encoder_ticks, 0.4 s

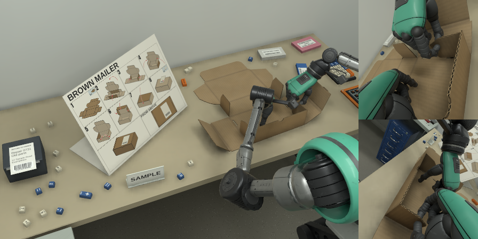R joints 57 39 -51 87 89 -74 -54, 515 -111 40, 0 2 -100, 5 100 2, 0, tips 18 38 106, 19 51 108, 7 45 63, -10 42 57, -22 41 51. L joints 45 20 -44 94 40 -70 0, 535 4 16, 0 0 -100, -71 71 1, 55, tips 13 0 125, 15 -97 126, 6 -44 71, -10 -41 63, -22 -39 57. Torso joints 232. Base. Camera -315 752 1089, 64 -31 -70, -43 -90 0
2700,2491,1465,3037,3060,1204,1434,0,18,38,106,19,51,108,7,45,63,-10,42,57,-22,41,51,2560,2279,1543,3120,2507,1249,2053,55,13,0,125,15,-97,126,6,-44,71,-10,-41,63,-22,-39,57,232,0,0,2048

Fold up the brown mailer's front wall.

2704,2485,1464,3026,3060,1203,1430,0,22,61,89,25,28,88,7,44,63,-10,42,57,-21,41,52,2534,2290,1543,3114,2504,1288,2040,38,15,-9,127,16,-85,128,6,-44,67,-10,-41,60,-21,-40,55,231,0,0,2048
